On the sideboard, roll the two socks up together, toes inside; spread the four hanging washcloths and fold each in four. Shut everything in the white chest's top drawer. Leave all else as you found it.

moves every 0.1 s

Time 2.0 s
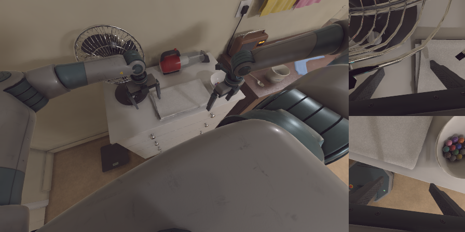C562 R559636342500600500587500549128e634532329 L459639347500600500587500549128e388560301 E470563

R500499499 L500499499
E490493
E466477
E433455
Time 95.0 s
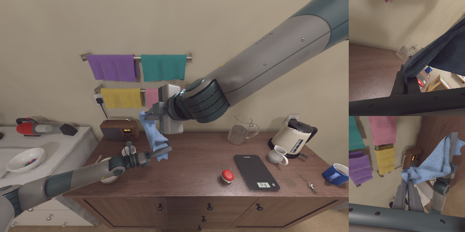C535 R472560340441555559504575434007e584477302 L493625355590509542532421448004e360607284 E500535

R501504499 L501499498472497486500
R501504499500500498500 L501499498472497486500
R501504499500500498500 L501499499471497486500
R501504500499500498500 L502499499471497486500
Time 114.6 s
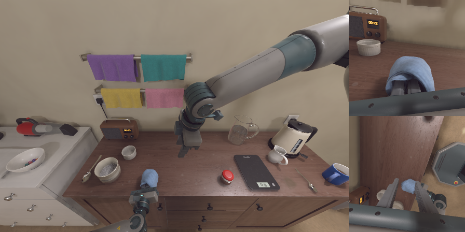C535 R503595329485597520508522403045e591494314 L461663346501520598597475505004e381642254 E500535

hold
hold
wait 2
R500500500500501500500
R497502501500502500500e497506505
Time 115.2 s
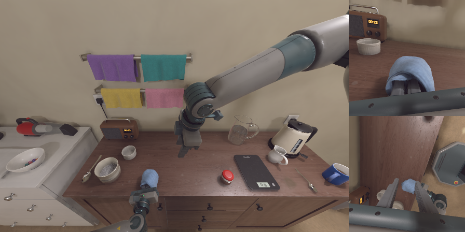C535 R503595329485597520507522403045e590494314 L462664346501521598596474505004e381642254 E500535

R495505503500505500500e494512510
R491507505499507500500e491517514
R488509507499509500500e489521517
R486512508498511501500e487525519
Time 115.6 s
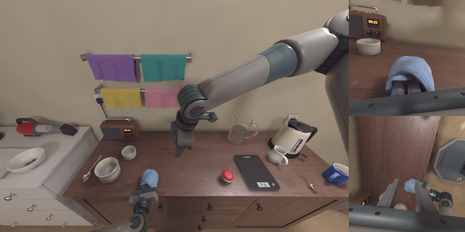C535 R500598331487597520498520402045e587499319 L462663346501521598596474505004e381642254 E500535

R483514509498514502500e485530521
R481516509498516502500e482535523
R478518510498518502500e480541524 L501499499
R476520509498520502500e478545524
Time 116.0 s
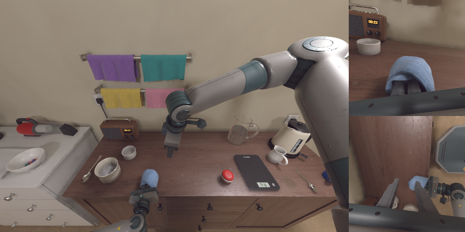C535 R493605335489597520477517404045e581511327 L462664346501521598596474505004e381642254 E500535

R474521508498522503500e477550523
R473522507497524503500e476553521
R473524506497525504500e475556518
R473525505496527504500e475559515
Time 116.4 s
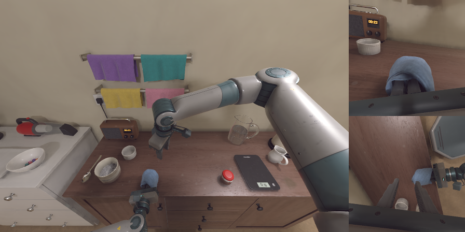C535 R483613338491598518449511415045e573529334 L462663346501521598596474505004e381642254 E500535

R474525503496528504500e476562512
R475525501496529504500e474561508
R477526499495529503500e475561504 Le500500501
R478526497495529503500e476560501
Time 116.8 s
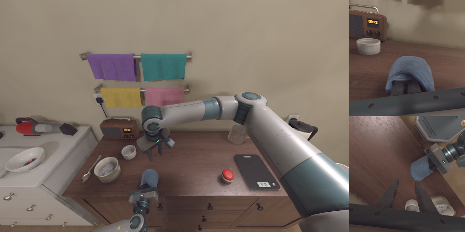C535 R474622339494599514421504438045e563551338 L462663346501521598596474505004e381642254 E500535

R481525495494529502500e476559497
R484525493494528501500e478554495
R486523492494526500500e479549493
R489521492495524500500e481546491
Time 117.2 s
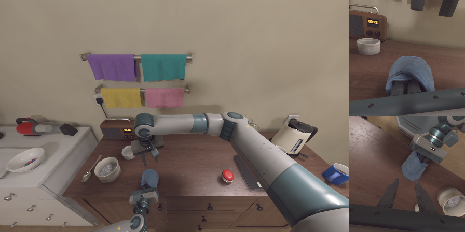C535 R467631337496600508405499469045e555571337 L462663346501521598596474505004e381642254 E500535

R491519492495522499500e483541490
R493517491496520499500e486535490
R495515491496517499500e487530490
R496512492497514499500e489525491
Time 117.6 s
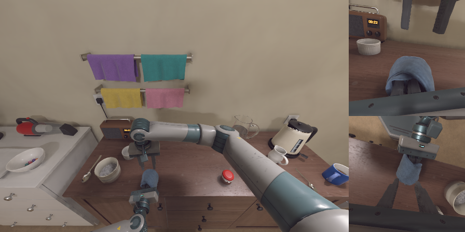C535 R465638334499600502400499493045e549584333 L462663346501521598596474505004e381642254 E500535

R497509494497510499500e492518493
R499506496498507499500e494511496
Re497505498
hold
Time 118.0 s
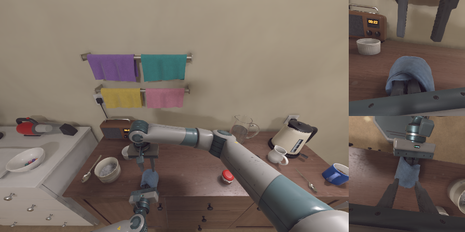C535 R464640333500600500400500501045e547589331 L462663346501521598596474505004e381642254 E500535

hold
hold
R501506499500500500540e502496502
R501514499500500500540e504493503
R501524499500500500540e504500500
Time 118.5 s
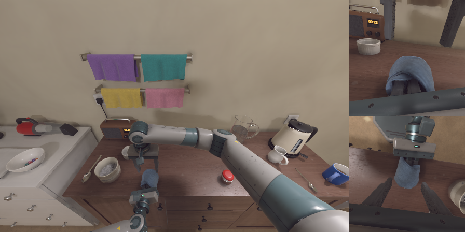C535 R464642333500600500400500501085e547588332 L462663346501521598596474505004e381642254 E500535

R501530499501500501530
R501535499
R501536499
R501536499
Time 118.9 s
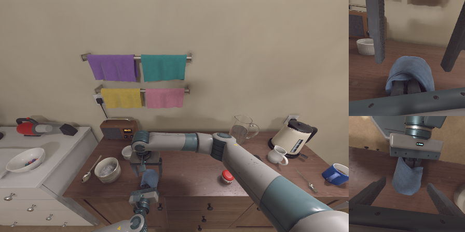C535 R464655333500600500400500501115e549593330 L462664346501521598596474505004e381642254 E500535

R501535499
R501529499
R501521499
R501511499
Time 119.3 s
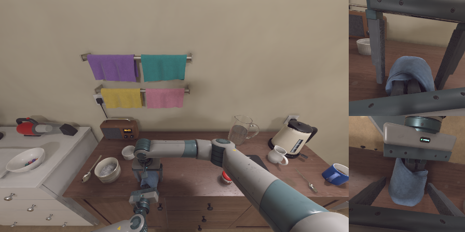C535 R464666333500600500400500501115e549599327 L462664346501521598596474505004e381642254 E500535

R501504499
hold
hold
R499499496500499500460
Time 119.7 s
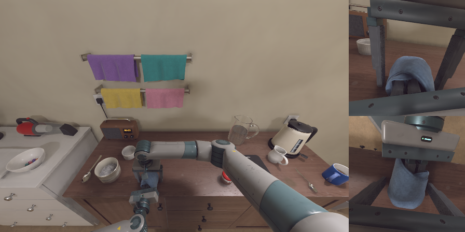C535 R464667333500600500400500501115e549600327 L462664346501521598596474505004e381642254 E500535

R498500492
R496500489
R497500490
R498500493
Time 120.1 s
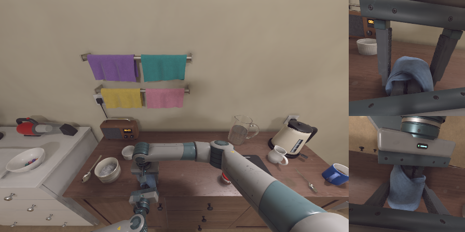C535 R463668330500600500400500500075e548600327 L462664346501521598596474505004e381642254 E500535

hold
R500499498
hold
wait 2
L501499499500500500514
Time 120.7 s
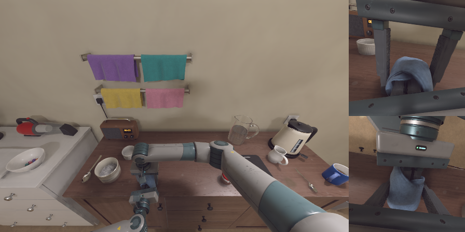C535 R462668330500600500400500500075e547601326 L462664346501521598596474505006e381642254 E500535

L501499499500500500508
R501499499500500500497
R501499499500500500509
hold
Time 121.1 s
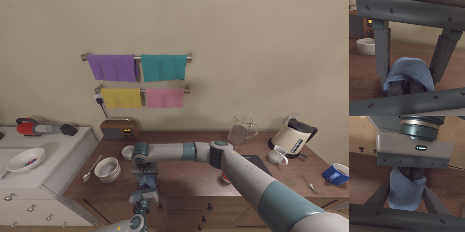C535 R462668330500600500400500500074e547600327 L462664346501521598596474505012e381642254 E500535

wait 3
L501499498
L501498496
L501498494
L500498492
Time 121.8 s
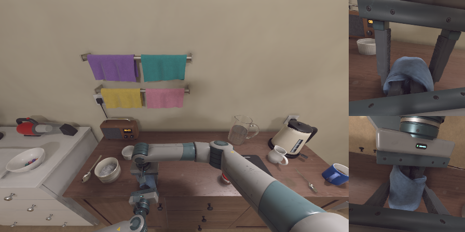C535 R462668330500600500400500500074e547600326 L462663345501521598596474505012e381642253 E500535

L500498492
R501499499 L501497491
L501497491
L501497491
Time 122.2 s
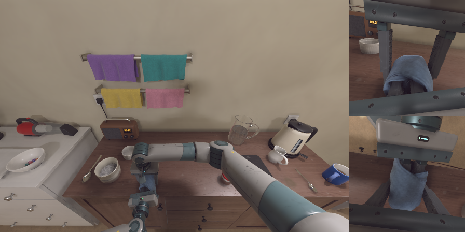C535 R462668330500600500400500500074e547600327 L462663342501521598596474505012e381642251 E500535

L501497492
L501497492
L501497491
L501498491
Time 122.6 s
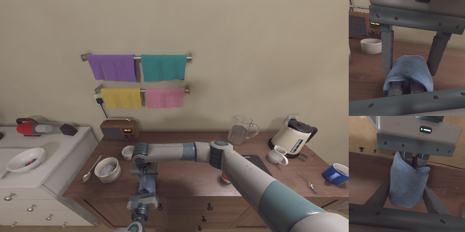C535 R462668330500600500400500500074e547600327 L462662339501521598596474505012e380642250 E500535

L501498493
L501498495
L501498497
hold
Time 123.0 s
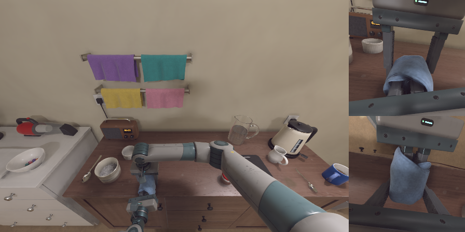C535 R462668330500600500400500500074e547600327 L462662338501521598596474505012e380642248 E500535

hold
R501498498499500500536 L501498501
R502497497497500500500 L501497503500500502500
R503496496496500500500 L501496507500501503500
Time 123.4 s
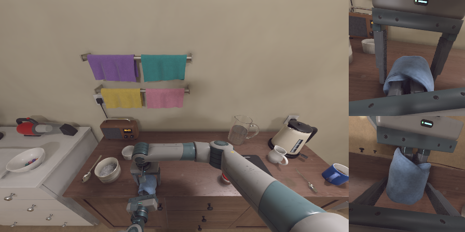C535 R462667329500600499400500500111e547600327 L462662338501521598597474505012e380642249 E500535

R503495495495501500500 L501495509500501504500e499498512
R503494494494501499500 L501496511501501504500e498497513
R502494493493500499500 L501497510500501504500
R501494493493500500500 L501499511500501505500
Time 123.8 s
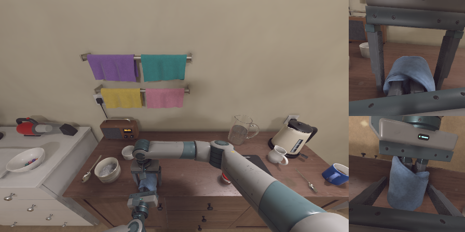C535 R463666327501600491400501501110e547600327 L462660342501521598598479504012e380642253 E500535

R501495492493500500500 L500501511500501505500
R501496492493500500500 L501503510500501505500
R500495492493500500500 L501503510500501505500
R500495492492500500500 L501503510500501505500
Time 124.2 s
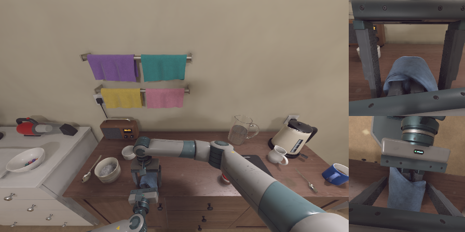C535 R463664325501598482400501501110e547601326 L462661346501521598599485502012e381641255 E500535

R500495491493500500500 L501503510500501505500
R499498489495500500500 L501503507
R499499489 L501502504
R499500490 L500501501
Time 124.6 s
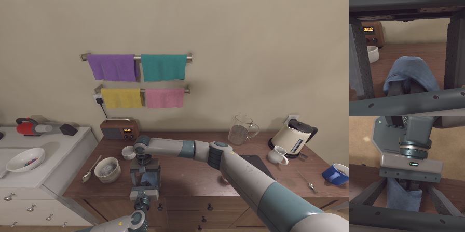C535 R462664322501597476400501501110e546602326 L462663349501521598599489502012e381641257 E500535

R499500492 L500501500
hold
hold
R501500499 L501499499
hold
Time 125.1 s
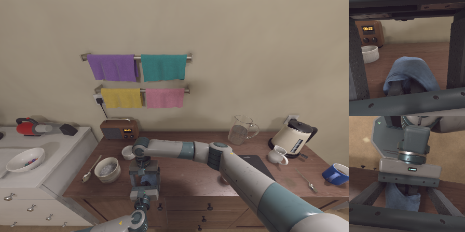C535 R462664320501597476400501501110e546602325 L462663349501521598599489502012e381641257 E500535

hold
hold
R501499499500500500460 L501499499500500500497
R501499499500500500460
R501499499500500500460
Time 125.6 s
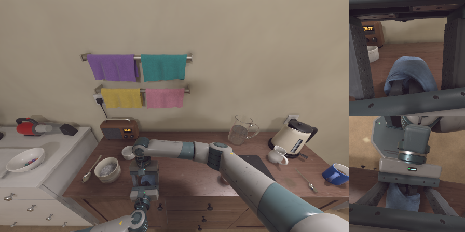C535 R462664320501597476400501501081e546602325 L462663349501521598599489502009e381641257 E500535

R501499499500500500474
hold
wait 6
L501499498
L501498497
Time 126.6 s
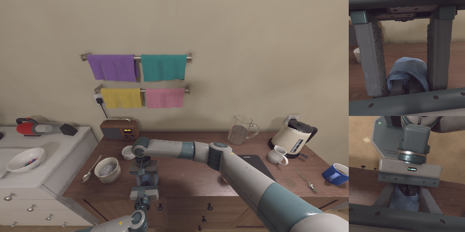C535 R462664320501597476400501501055e546602325 L462663349501521598599489502008e382641257 E500535

L501498495
L500498493
L500498492
L501498492e497499500
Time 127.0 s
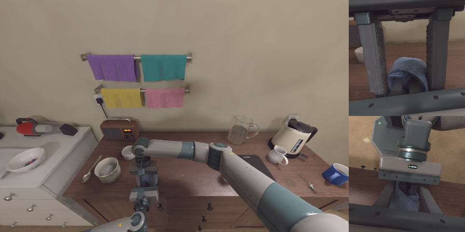C535 R462664320501597476400501501055e546602325 L462663348501521598599489502008e381641256 E500535

L501497493
R501499500 L501497493
L501497493
L501498492
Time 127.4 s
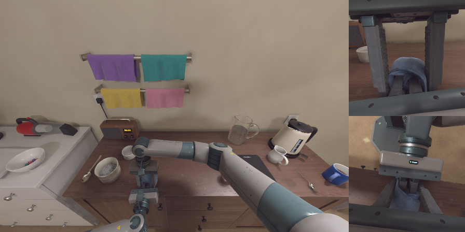C535 R462664320501597475400501501055e546602325 L462662345501521598599489502008e381641256 E500535

L501498492
L501498492
L501498492
L501497492
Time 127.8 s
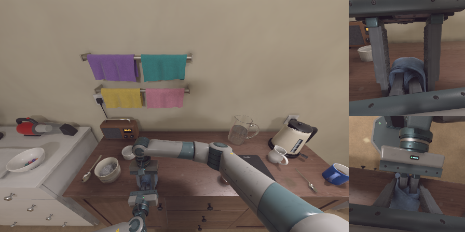C535 R462664320501597475400501501055e546602326 L462662343501521598599489502008e380641254 E500535

L501497492
L501497492
L501498492
L502498492
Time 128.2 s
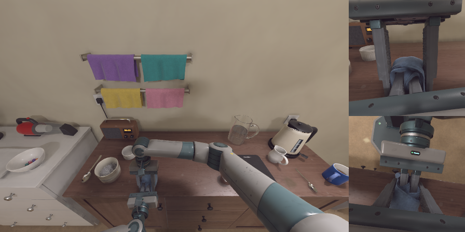C535 R462664320501597475400501501055e546602326 L462661341501521598599489502008e380641253 E500535

L502498493
hold
hold
L501499497
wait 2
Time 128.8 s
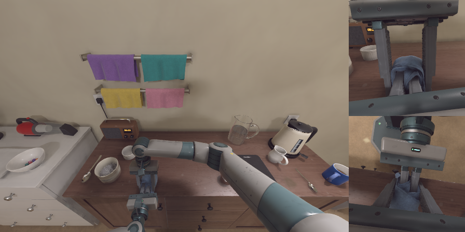C535 R462664320501597475400501501055e546602326 L462661340501521598599489502008e380641252 E500535

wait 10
L502498496
L502498494
L502498492
L502498491
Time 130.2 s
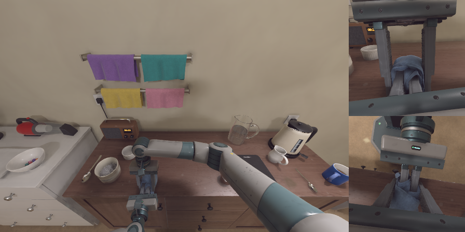C535 R462664320501597475400501501055e546602326 L462661339501521598599489502008e380642251 E500535

L501498491
L501498490
L501498490e498499498
L502498489
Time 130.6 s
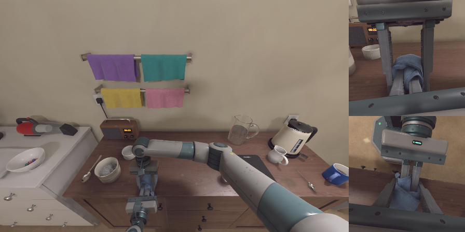C535 R462664320501597475400501501055e546602326 L462661336501521598599489502008e379642250 E500535

L502498489
L502498489
L502498489
L502498490
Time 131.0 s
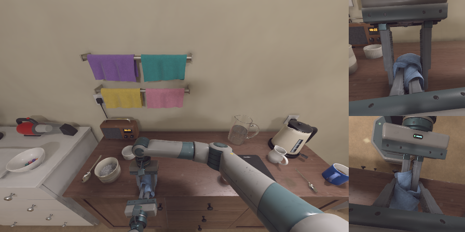C535 R462664320501597475400501501056e546602326 L462660334500521598599490502008e379642248 E500535

L502498490
L502498489
L502498489
L501498489
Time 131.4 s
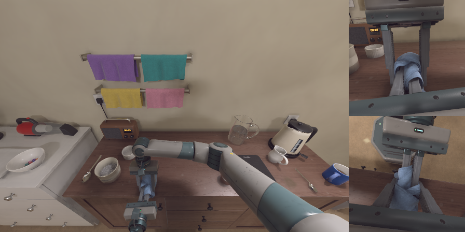C535 R462664320501597475400501501056e546602326 L462660331500521598599489502008e379642247 E500535

L501499490
L502499492
L502499494
hold
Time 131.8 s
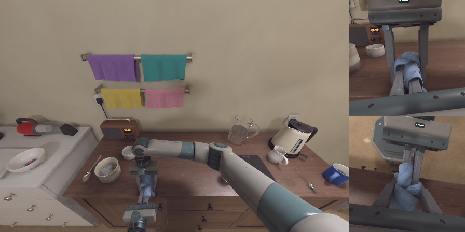C535 R462664320501597475400501501055e546602326 L462660329500521598599490502008e379642245 E500535

hold
L502499497500501500500
hold
hold
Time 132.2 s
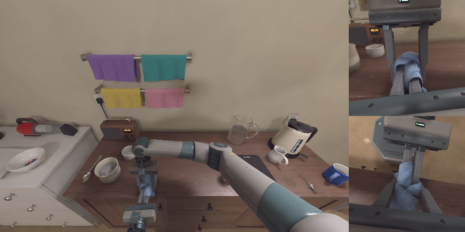C535 R462664320501597475400501501055e546602326 L462660329501521598599490501008e379642245 E500535

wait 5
L501500500
L501500503
L501500506e500499508
R500499499500500501500 L502500509e501499510
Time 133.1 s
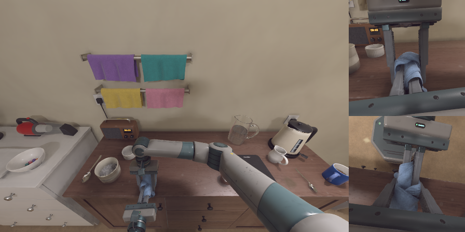C535 R462664320501597476400501501056e546602326 L462660330501521598599490501008e378642246 E500535

L501500511e501499511
L501501513
L501501513
L501500513
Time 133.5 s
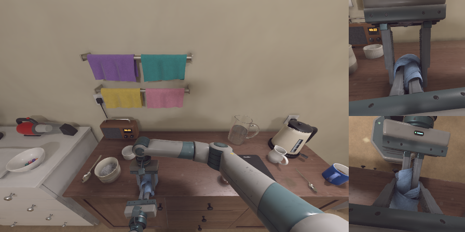C535 R462664320501597476400501501056e546602326 L462661334501521598599490501008e379641249 E500535

L501500511
L501500509
hold
hold
